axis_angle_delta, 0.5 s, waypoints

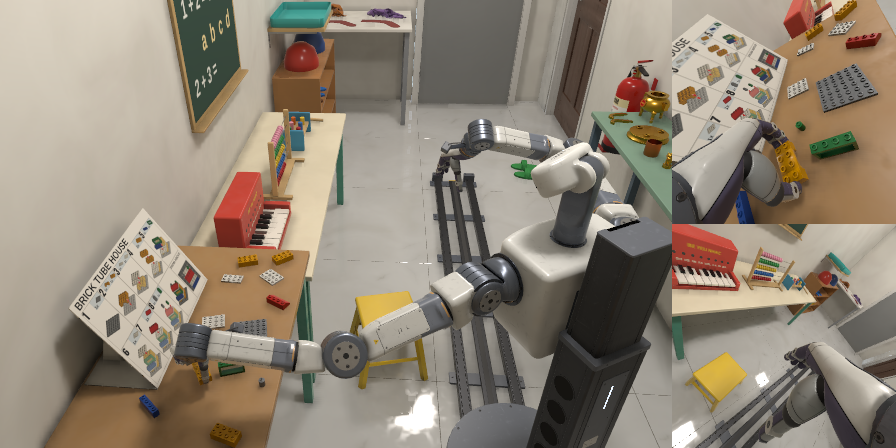R 564 -25 234, 0 0 -100, 100 0 0, 96, tips 15 -12 123, 21 106 124, 4 106 125, -13 107 122, -28 104 102. L 293 849 49, 0 0 -100, -100 -10 0, 58, tips 15 -12 124, 24 -84 125, 6 -84 125, -10 -42 56, -22 -41 51. Base. Camera -669 869 1076, 77 -31 -56, -39 -92 -2

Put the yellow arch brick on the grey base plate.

right position: 0.0 0.0 0.0
left position: 4.0 -4.9 4.5; rotation: 0.01 0.01 1.00 21.3; gripper: 4.3; thumb: 0.3 -3.2 -0.7; index: -0.1 1.7 -0.2; middle: 0.0 1.7 -0.4; ring: 0.0 -0.2 -0.1; little: 0.0 0.0 0.0
base: 0.0 0.0 0.0
